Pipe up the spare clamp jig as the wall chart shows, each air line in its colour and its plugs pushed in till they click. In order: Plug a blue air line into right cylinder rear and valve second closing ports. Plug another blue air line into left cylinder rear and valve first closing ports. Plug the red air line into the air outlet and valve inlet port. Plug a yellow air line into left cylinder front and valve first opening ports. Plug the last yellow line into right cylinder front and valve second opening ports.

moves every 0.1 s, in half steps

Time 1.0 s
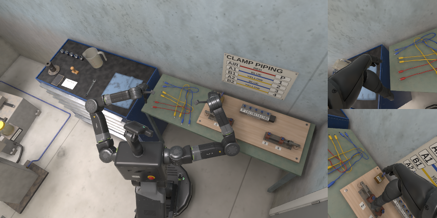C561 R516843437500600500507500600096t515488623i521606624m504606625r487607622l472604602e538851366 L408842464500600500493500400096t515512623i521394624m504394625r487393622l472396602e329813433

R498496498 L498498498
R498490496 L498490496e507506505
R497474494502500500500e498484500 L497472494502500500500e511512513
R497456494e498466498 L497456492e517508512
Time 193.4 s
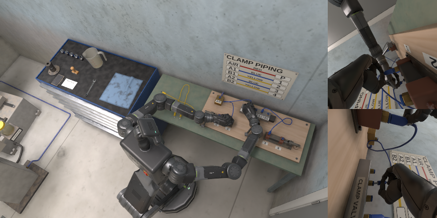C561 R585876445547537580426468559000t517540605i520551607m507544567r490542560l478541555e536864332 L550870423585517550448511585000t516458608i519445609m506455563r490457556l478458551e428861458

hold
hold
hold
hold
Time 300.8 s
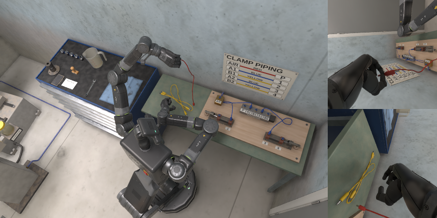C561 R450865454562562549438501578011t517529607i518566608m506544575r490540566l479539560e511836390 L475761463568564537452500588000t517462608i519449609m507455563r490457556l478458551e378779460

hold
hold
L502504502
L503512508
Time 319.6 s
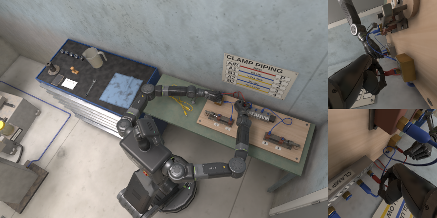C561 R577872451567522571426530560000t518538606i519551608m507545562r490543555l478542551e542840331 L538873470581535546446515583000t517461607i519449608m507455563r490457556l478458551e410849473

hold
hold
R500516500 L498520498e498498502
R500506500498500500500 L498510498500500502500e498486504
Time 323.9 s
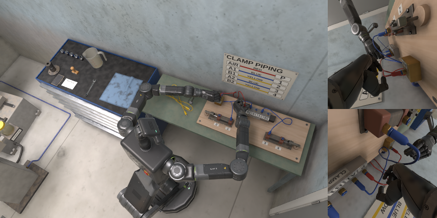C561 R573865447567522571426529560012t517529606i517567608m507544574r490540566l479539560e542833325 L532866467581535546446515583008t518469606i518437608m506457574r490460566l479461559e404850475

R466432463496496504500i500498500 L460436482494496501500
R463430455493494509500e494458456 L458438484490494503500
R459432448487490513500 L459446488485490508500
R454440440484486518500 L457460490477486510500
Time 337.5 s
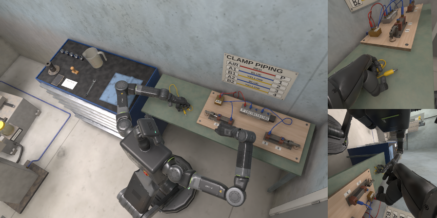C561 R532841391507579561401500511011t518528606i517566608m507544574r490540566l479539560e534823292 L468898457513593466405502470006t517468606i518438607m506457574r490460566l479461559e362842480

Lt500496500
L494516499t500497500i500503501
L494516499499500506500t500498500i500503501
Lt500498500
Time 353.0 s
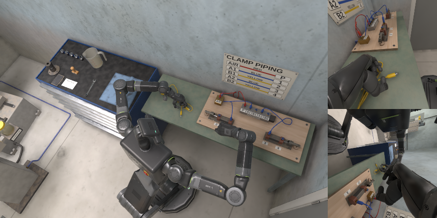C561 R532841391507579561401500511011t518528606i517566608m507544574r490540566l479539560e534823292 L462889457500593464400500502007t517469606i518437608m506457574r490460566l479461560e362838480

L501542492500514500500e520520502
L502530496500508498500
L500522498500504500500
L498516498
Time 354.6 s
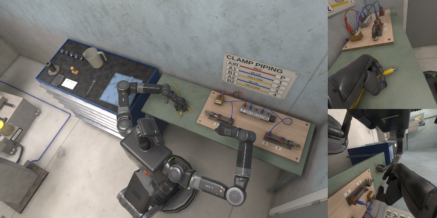C561 R532841391507579561401500511011t518528606i517566608m507544574r490540566l479539560e534823292 L463900456496593464401500511000t517464606i519445608m506457574r490460566l479461560e365843480

Lt500497500i499500500
Lt500501499i500501499
Lt501492495i502509494m500500499r500500499l500500499
Lt503485490i504517489m500500497r500500497l500500497
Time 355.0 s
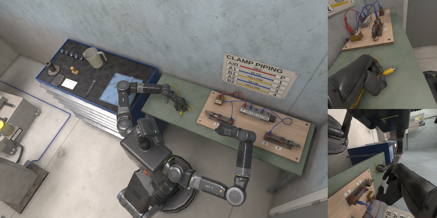C561 R532841391507579561401500511011t518528606i517566608m507544574r490540566l479539560e534823292 L463900456496593464401500511000t517463606i519447607m506457573r490460565l479461559e365843480

Lt503482489i504518488l501500497
Lt502486492i503514491m500500497r500500497
Lt502484491i503515490m500500497r500500497l501499497
Lt502486492i503514491m500500497
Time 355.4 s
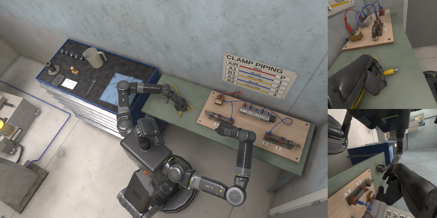C561 R532841391507579561401500511011t518528606i517566608m507544574r490540566l479539560e534823292 L463900456496593464401500511000t518462606i519448607m506457569r490460562l479460555e365843480

Lt502484491i503515490m500500497r500500497
Lt502485491i503514490m500500497r500500497l500500498
Lm500500497l500500498
Li503515490m500500497r500499497l500500498
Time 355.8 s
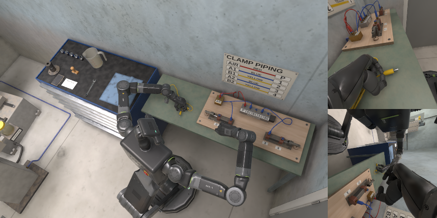C561 R532841391507579561401500511011t518528606i517566608m507544574r490540566l479539560e534823292 L463900456496593464401500511000t518462606i519449608m506457566r490460559l479460553e365843480

Ll500499498
Lt501489494i502511493m500499498
Lt501489494i502510493r499499499
Lm500499499l500499499
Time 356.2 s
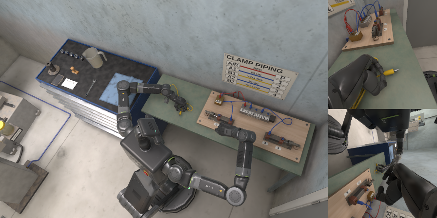C561 R532841391507579561401500511011t518528606i517566608m507544574r490540566l479539560e534823292 L463900456496593464401500511000t518462606i520449608m506456563r490458557l479459551e365843480

L498494500m500499499r499499499
L498486500r500499499
L498472500r500499499
L498458500
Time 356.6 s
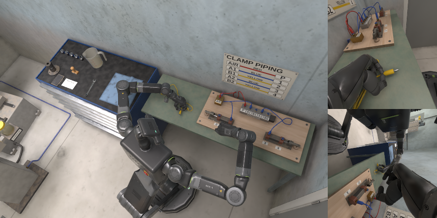C561 R532841391507579561401500511011t518528606i517566608m507544574r490540566l479539560e534823292 L463897456496593464401500511000t518462606i519449608m506455562r490458556l478458551e364842480

L500440502502502498500
L500426504506502497500
L501416506512504495500e496460500
L501412506517506492500
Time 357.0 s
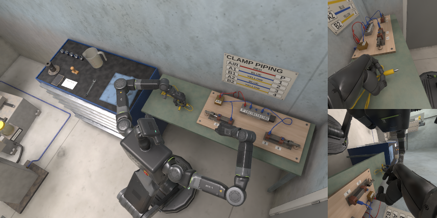C561 R532841391507579561401500511011t518528606i517566608m507544574r490540566l479539560e534823292 L463883457498595469401502513000t518462606i519449608m506455562r490457556l478458550e363836481

L501412508525510488500
L501416508529512487500
L501416508531512485500
L503416506533512485500e498462496
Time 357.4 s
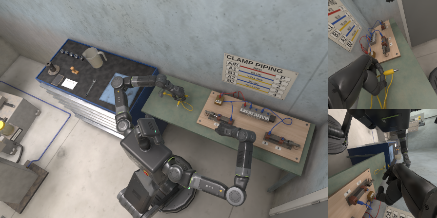C561 R532841391507579561401500511011t518528606i517566608m507544574r490540566l479539560e534823292 L464863460506599491403508522000t518462606i519449608m506455562r490457556l478458550e362828480

L501418506533512485500e495458494
L501420506533512485500
L501420508533510485500
L501420508533510485500
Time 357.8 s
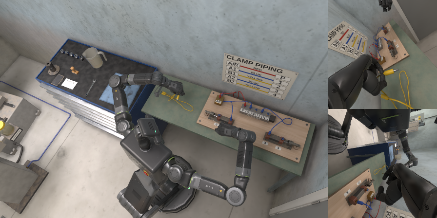C561 R532841391507579561401500511011t518528606i517566608m507544574r490540566l479539560e534823292 L466846462518597515406512533000t518462606i519449608m506455562r490457556l478458550e361821479

L501420506533512485500
L500420504533512485500
L504422502533512485500
L508422499533512487500e503468494
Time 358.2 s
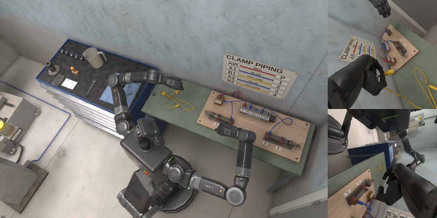C561 R532841391507579561401500511011t518528606i517566608m507544574r490540566l479539560e534823292 L467829464530589535411513544000t518462606i519449608m506455562r490457556l478458550e361815478

L510420495533512485500e507464491
L511422491533512485500
L513424491533512485500
L513424491533512485500
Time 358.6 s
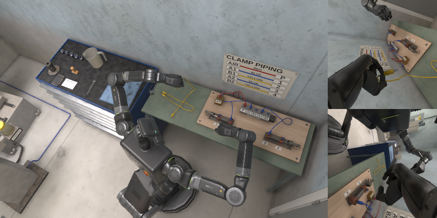C561 R532841391507579561401500511011t518528606i517566608m507544574r490540566l479539560e534823292 L471812463543574552417510555000t518462606i519449608m506455562r490457556l478458550e364809476

L513424491533510485500
L513424491533510485500e511472491
L513424493533512485500e509474491
L511424493533512485500e509476491
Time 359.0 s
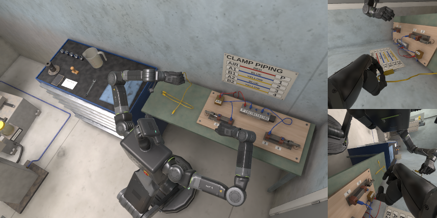C561 R532841391507579561401500511011t518528606i517566608m507544574r490540566l479539560e534823292 L474797462553557563422505562000t518462606i519449608m506455562r490457556l478458550e367803475

L510424495529510485500e509480493
L506424495525506486500e511478491
L504426496519504486500e509478491
L500428498515502488500e509480491
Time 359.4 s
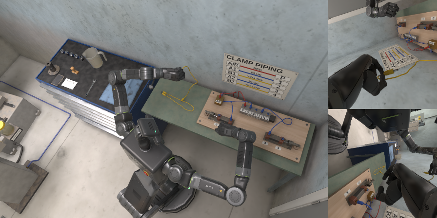C561 R532841391507579561401500511011t518528606i517566608m507544574r490540566l479539560e534823292 L476779461562537569425500567000t518462606i519449608m506455562r490457556l478458550e369798473

L498428498511500489500e507478489
L496428500511500489500e509476487
L496428500511500491500e509476487
L496428498511500491500e511476487
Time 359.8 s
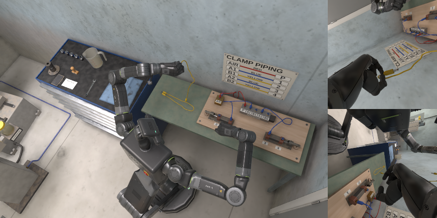C561 R532841391507579561401500511011t518528606i517566608m507544574r490540566l479539560e534823292 L476763461564527572425500567000t517462606i519449608m506455562r490457556l478458550e371793470

L496428498511500489500e511478487
L496428500511500489500e511478487
L496428500511500489500
L496430498511500489500
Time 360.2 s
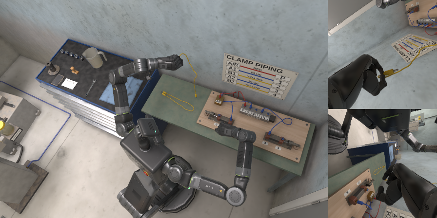C561 R532841391507579561401500511011t518528606i517566608m507544574r490540566l479539560e534823292 L476748461566517573426500567000t517462606i519449608m506455562r490457556l478458550e374788467

L496438500511500491500
L496446500509500491500
L496462500505500493500
L496474500504500496500
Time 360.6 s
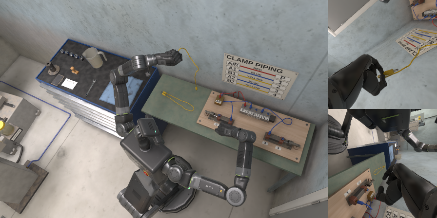C561 R532841391507579561401500511011t518528606i517566608m507544574r490540566l479539560e534823292 L476737461567510574426500567000t517462606i519449608m506455562r490457556l478458550e377784465

hold
hold
hold
hold
